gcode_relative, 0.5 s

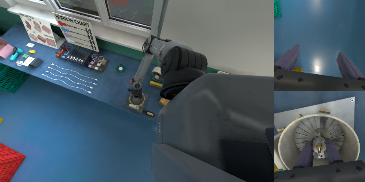R 183 -347 47, 1 1 -100, -29 -96 -1, 33. L 327 358 198, 13 -2 -99, -44 -90 -4, 94. Base. Head -86 69. Camera 164 -56 1014, 3 -36 -93, -100 -7 0

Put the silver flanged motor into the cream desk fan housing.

T1 G91 G1 X0.4 Y0.4 Z-9.7 A0.0 B0.0 C0.0 S0.1
